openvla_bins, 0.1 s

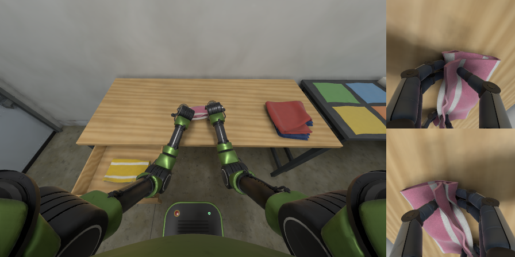R 122 -93 941, 0 34 94, -8 94 -34, 21, tips 0 -20 146, 12 18 146, -12 19 147. L -56 -69 922, 0 34 94, -25 -91 33, 22, tips 0 20 145, 12 -19 146, -12 -18 146. Base. Head 0 54. Camera 1534, 0 -58 -81

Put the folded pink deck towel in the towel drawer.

128 128 128 128 128 128 12 128 134 126 128 124 126 128 124 126 128 128 128 128 128 128 30 128 124 126 128 131 127 128 131 128 128 128 128 128 128
